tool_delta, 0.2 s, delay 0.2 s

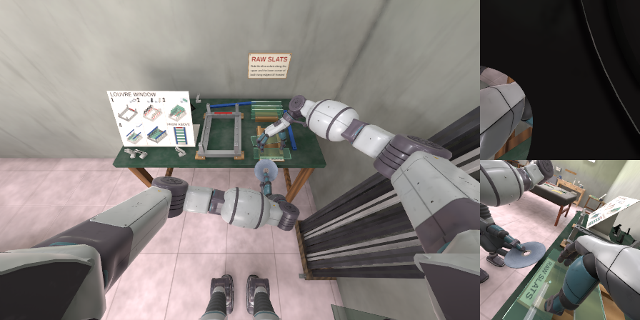R 174 677 572, 0 98 -20, -99 -2 -10, 89, tips 25 1 153, 34 111 155, 11 111 153. L 133 726 418, -7 -10 99, 10 -99 -10, 0, tips 22 -49 152, 33 -67 154, 8 -67 155. Base. Head 0 54. Camera 726, 0 81 58, 100 0 0

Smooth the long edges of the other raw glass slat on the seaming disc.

R498496526498502500497t496504500i500500500m498500502 L495482531519494485500t501474489i497516493m499515492 B500500500
